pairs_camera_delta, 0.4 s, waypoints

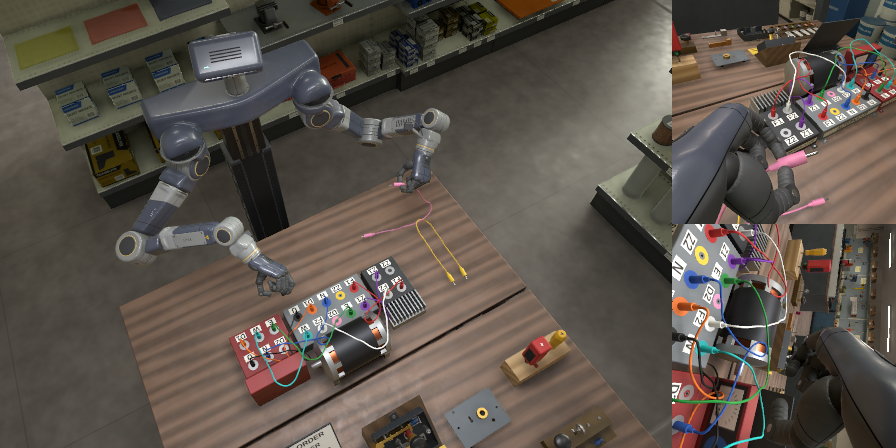R -172 212 1469, 6 97 22, 100 -6 -3, 14, tips 17 26 106, 17 68 108, 7 43 74, -10 40 66, -22 39 60. L 204 -120 1652, -60 55 58, -23 -82 53, 1, tips 18 -35 105, 18 -57 107, 7 -45 63, -10 -42 56, -22 -41 51. Base. Camera 1587, -5 -54 -84

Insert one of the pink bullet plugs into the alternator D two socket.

R: position x=+0 y=+0 z=+0 rotation rx=-0.1 ry=+0.0 rz=+0.0 grip=+1 thumb thumb_x=+0 thumb_y=+0 thumb_z=+0 index index_x=+0 index_y=+0 index_z=+0 middle middle_x=+0 middle_y=+0 middle_z=+0 ring ring_x=+0 ring_y=+0 ring_z=+0 little little_x=+1 little_y=+0 little_z=-1 | L: position x=+42 y=-51 z=-106 rotation rx=-2.5 ry=-7.0 rz=+2.0 grip=-1 thumb thumb_x=+1 thumb_y=-12 thumb_z=-5 index index_x=+2 index_y=+12 index_z=-6 middle middle_x=+0 middle_y=+0 middle_z=+0 ring ring_x=+0 ring_y=-1 ring_z=+0 little little_x=+0 little_y=-1 little_z=+0 | base forward=+0 left=+0 turn_left=+0.0
